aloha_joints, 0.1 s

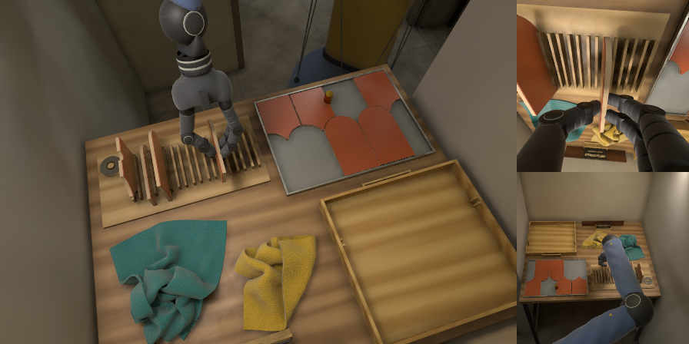R joints 112 23 -116 88 -53 12 21, 941 -13 110, 28 26 -92, -74 67 -3, 3, tips 0 -13 176, 15 12 177, -15 13 178. Torso joints 527. Base. Camera 1184 264 711, -36 -25 -90, -52 86 -3
[1.958, 0.405, -2.023, 1.538, -0.916, 0.205, 0.371, 0.02, 0.000, -0.013, 0.176, 0.015, 0.012, 0.177, -0.015, 0.013, 0.178, 0.527, 0.000, 0.000, 0.000]

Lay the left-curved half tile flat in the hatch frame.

[1.980, 0.341, -2.024, 1.627, -0.945, 0.074, 0.461, 0.00, 0.000, 0.004, 0.168, 0.015, -0.001, 0.172, -0.015, -0.002, 0.171, 0.528, 0.000, 0.000, 0.000]
